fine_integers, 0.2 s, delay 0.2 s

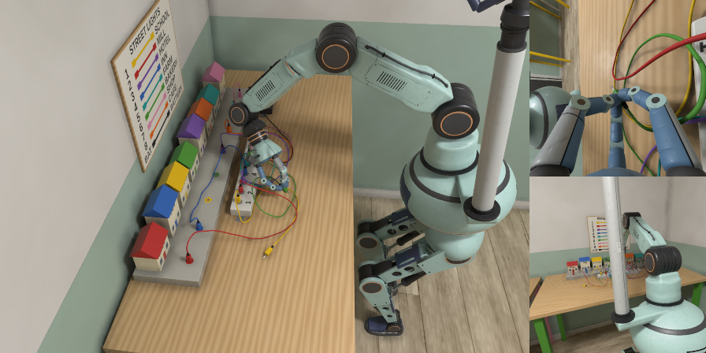R 425 108 819, -53 51 -68, 49 -47 -74, 1, tips 0 -3 141, 11 2 144, -10 3 145. Base. Camera 331 1077 1790, 11 -71 -69, -99 -13 -2
42504,10763,81939,-21588,-9195,3978,96,0,-348,14143,1111,246,14425,-1008,326,14461,0,0,0

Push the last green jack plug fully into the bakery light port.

42800,10452,83800,-21604,-9699,3697,3197,0,1694,12650,-2390,-1368,11321,2450,-1379,11232,-8,0,1
